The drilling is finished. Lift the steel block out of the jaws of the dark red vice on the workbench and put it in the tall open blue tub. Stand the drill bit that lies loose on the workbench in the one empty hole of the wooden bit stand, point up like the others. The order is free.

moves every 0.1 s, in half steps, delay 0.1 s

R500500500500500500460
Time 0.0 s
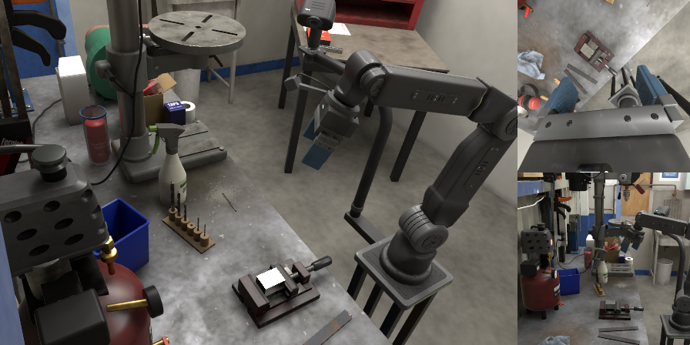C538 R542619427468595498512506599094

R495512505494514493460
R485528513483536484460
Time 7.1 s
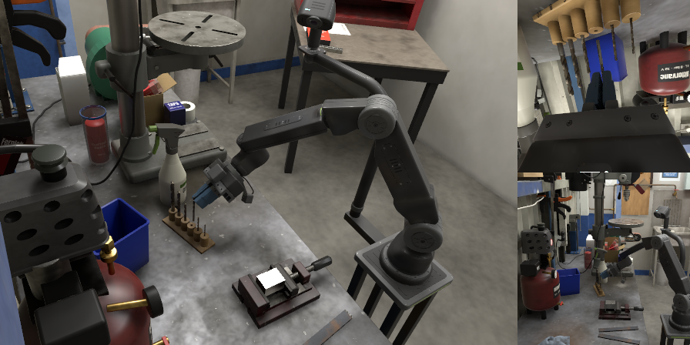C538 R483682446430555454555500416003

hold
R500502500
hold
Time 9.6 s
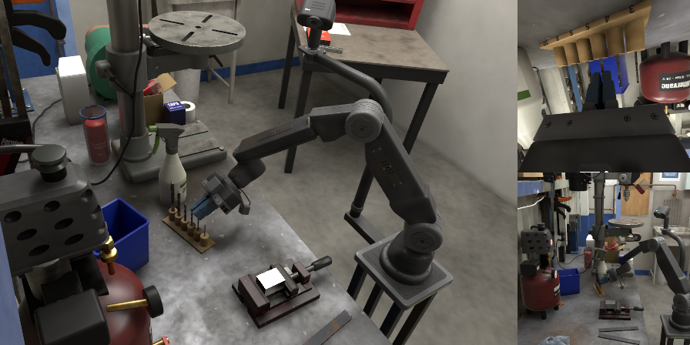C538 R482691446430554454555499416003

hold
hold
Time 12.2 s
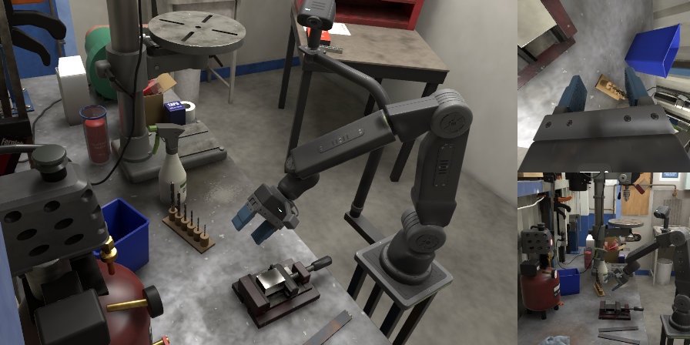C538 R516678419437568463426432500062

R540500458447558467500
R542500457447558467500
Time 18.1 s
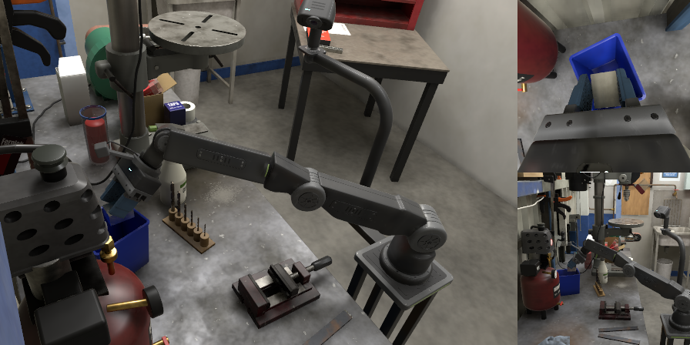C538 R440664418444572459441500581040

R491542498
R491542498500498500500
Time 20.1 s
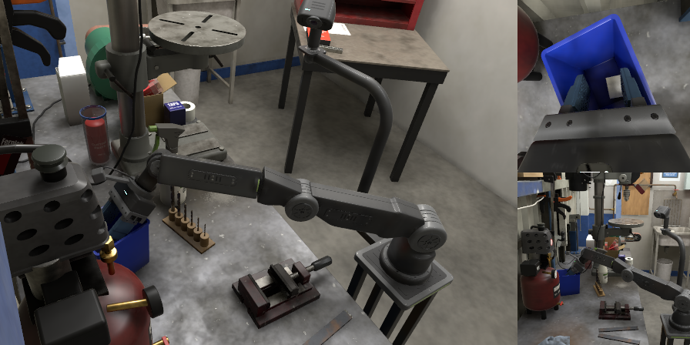C538 R437678418444572458440500580050

R519432503
R528426513
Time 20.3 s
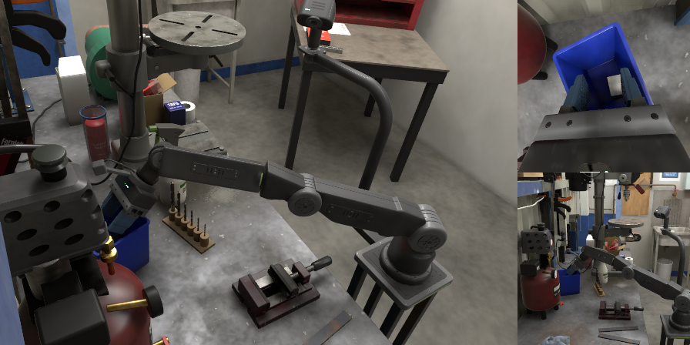C538 R438672418444572458440500580054

R537432523
R541438528
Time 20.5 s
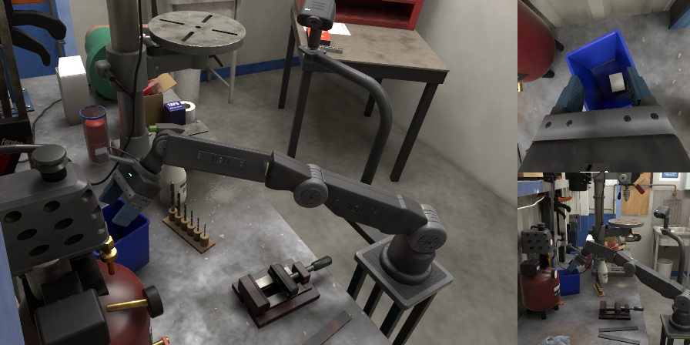C538 R441665419444572458440500580070

R539444529
R532458524
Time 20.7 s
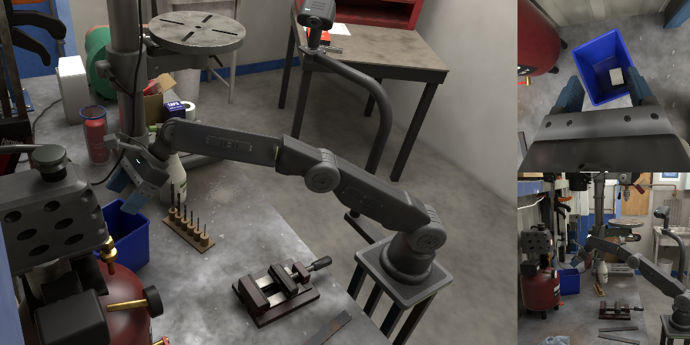C538 R446656422444572458440500580070

R521472515
R510486506
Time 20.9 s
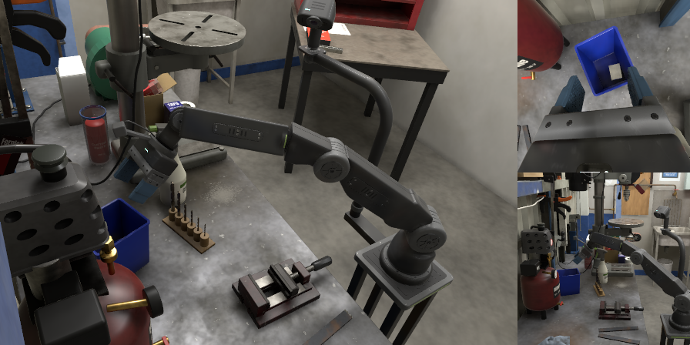C538 R448653424444572458440500580070

hold
hold
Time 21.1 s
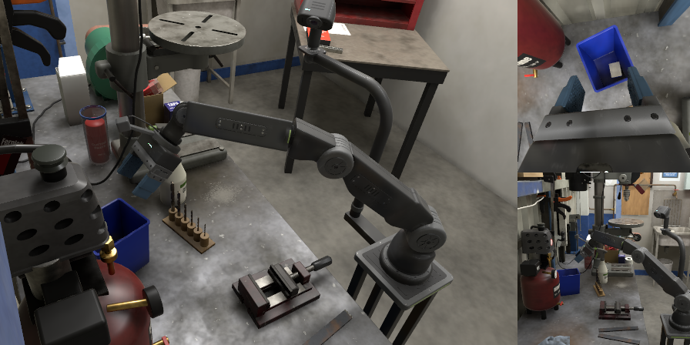C538 R450651425444572458440500580070

hold
hold
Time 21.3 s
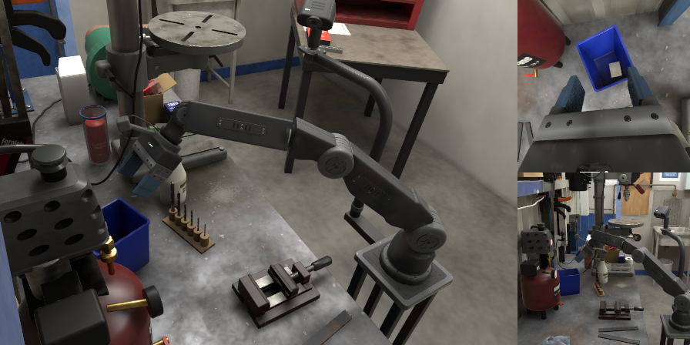C538 R450651425444572458440500580070

hold
hold
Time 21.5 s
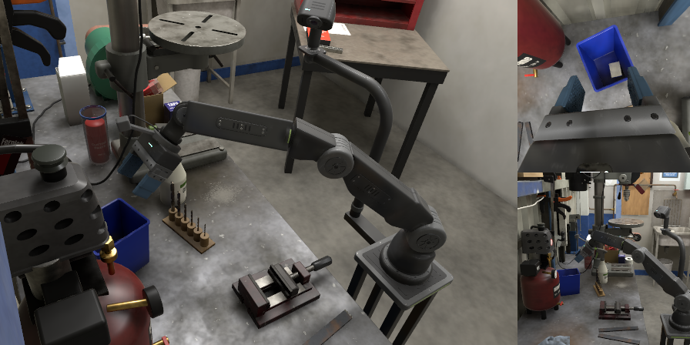C538 R450651425444572458440500580070

hold
hold
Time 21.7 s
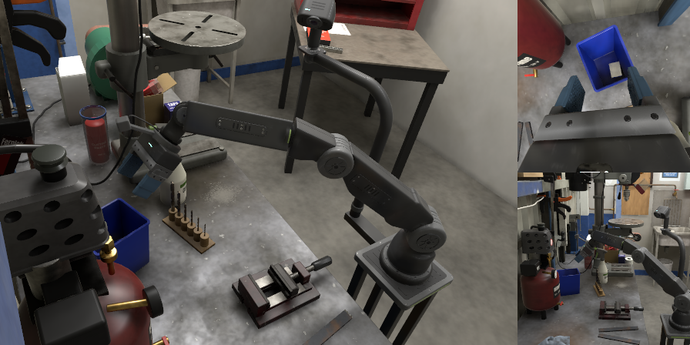C538 R450651425444572458440500580070

hold
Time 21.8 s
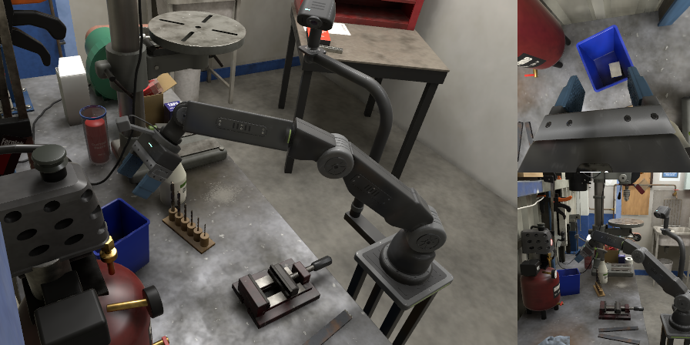C538 R450651425444572458440500580070

hold
R501500502
done
